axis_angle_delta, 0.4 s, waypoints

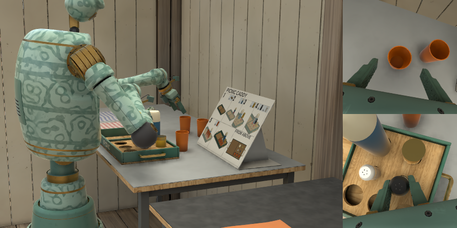R 339 -24 93, 37 22 -90, 52 -86 0, 33. L 635 313 127, 56 5 -82, 9 -100 0, 85. Base. Camera -281 -1869 556, 37 91 -19, 93 -37 0

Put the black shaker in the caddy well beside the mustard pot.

right position: -0.1 0.1 -0.5; gripper: 2.7
left rotation: 0.16 0.59 -0.79 0.1
base: 0.0 0.0 0.0
